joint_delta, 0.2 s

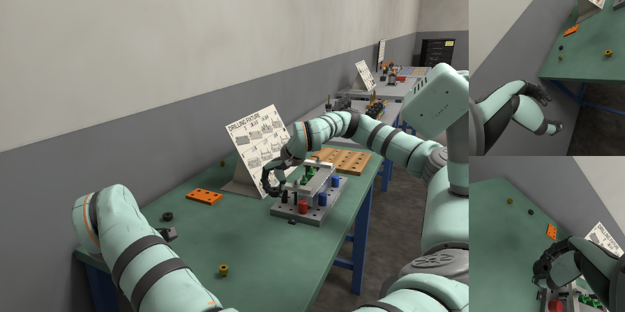R joints 106 51 -66 115 117 -131 148, 505 -82 167, 0 -1 -100, 95 -31 0, 27, tips 13 17 104, 20 56 105, 5 57 105. L joints 76 90 -44 85 130 -83 10, 571 398 193, 0 0 -100, -86 50 -1, 40, tips 13 -13 105, 20 -66 105, 6 -66 105. Torso joints 175. Base. Camera 149 703 589, 49 -80 -34, -86 -51 -4

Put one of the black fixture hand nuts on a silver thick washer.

R498500501499498501498486t502517496i499493498m500492497 L501498499499499499501501t500501500i500500500m500500500 B501500493
